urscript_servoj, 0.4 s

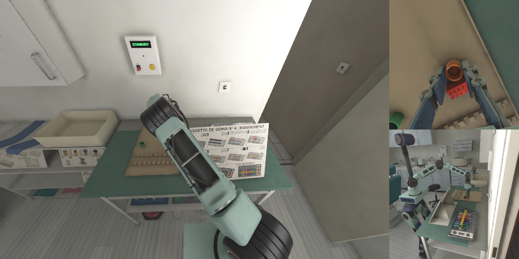R joints -42 62 -33 64 33 63 23, 609 272 42, 0 0 -100, -26 -97 0, 31. Torso joints 421. Base. Camera 2 132 682, 72 -3 -69, -4 -100 0
servoj([-0.7315, 1.0901, -0.5828, 1.1112, 0.5786, 1.0935, 0.4064])
rq_move(199)
set_torso([0.421])
set_base([0.000, 0.000, 0.0000])

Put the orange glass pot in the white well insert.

servoj([-0.7353, 1.0254, -0.5966, 1.1041, 0.5487, 1.1598, 0.4195])
rq_move(209)
